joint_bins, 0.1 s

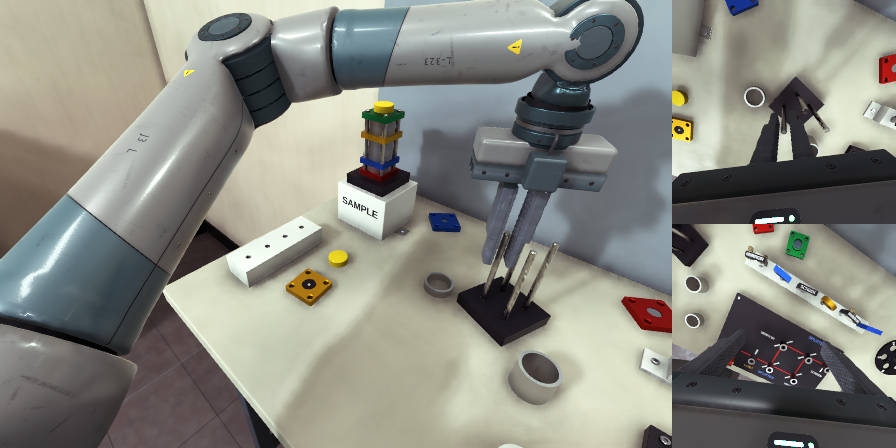R joints 6 134 21 117 140 -90 34, 365 -374 240, 0 0 -100, 0 -100 0, 128. L joints 112 11 -88 94 -69 95 -88, 537 -39 108, 0 0 -100, 15 -99 0, 17. Torso joints 514. Base. Head 23 35. Camera 135 33 397, 76 32 -57, 39 -92 0

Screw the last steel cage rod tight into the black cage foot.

128 128 128 128 128 128 128 255 132 128 123 129 131 123 166 34 128 128 128 128 128 128
